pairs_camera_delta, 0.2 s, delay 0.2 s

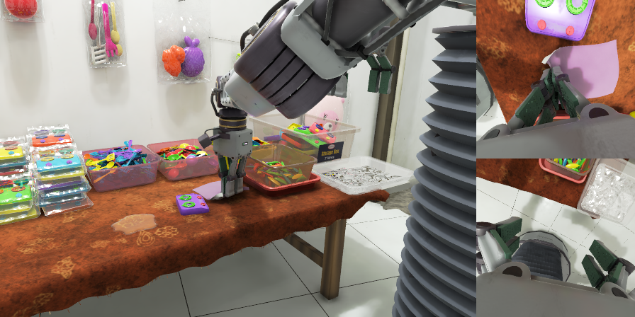R 243 -131 749, -1 96 29, 87 -14 48, 112. L -15 70 896, -1 95 30, -71 -22 67, 2. Camera 724, 1 -95 -30

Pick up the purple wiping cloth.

R: position x=+0 y=+0 z=+0 rotation rx=+0.1 ry=+0.0 rz=+0.0 | L: position x=-7 y=-49 z=-6 rotation rx=+0.0 ry=-0.1 rz=+0.0 grip=+2
